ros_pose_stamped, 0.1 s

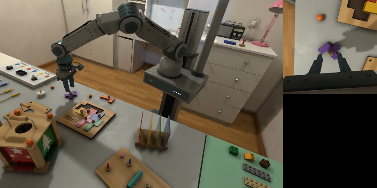R 576 -339 60, -1 0 -100, 87 50 -1, 40. Base. Camera 920 378 560, -68 -46 -58, -61 78 10
pose: {position: {x: 0.5760, y: -0.3392, z: 0.0595}, orientation: {x: -0.502, y: -0.865, z: 0.005, w: 0.004}}
gripper: {position: 0.0401}
base: {forward: 0.0000, left: 0.0000, turn_left: 0.000}

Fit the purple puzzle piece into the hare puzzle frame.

pose: {position: {x: 0.5792, y: -0.3389, z: 0.0474}, orientation: {x: -0.501, y: -0.865, z: 0.005, w: 0.003}}
base: {forward: -0.0001, left: 0.0000, turn_left: 0.000}
